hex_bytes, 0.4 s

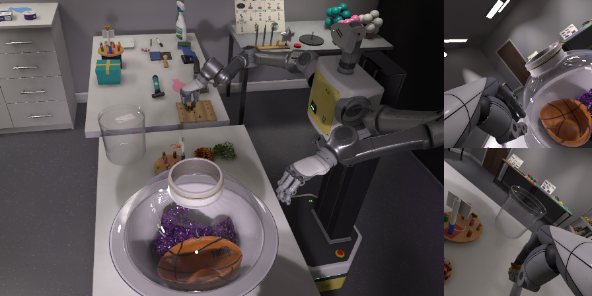R -107 1037 1614, -4 100 -1, -96 -4 -29, 0, tips 17 40 134, 18 58 135, 7 48 68, -11 47 60. L 225 807 811, -35 91 -23, 76 42 49, 8, tips 17 -38 134, 25 -62 136, 7 -63 135, -12 -64 131. Base. Camera 1204, 3 62 78, 100 -5 0

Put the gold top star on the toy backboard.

C469A66E780A8087DDFFF8008008008008008008008008008008008007FB801801800800800EBC800800800800800800800800800800800800800800800
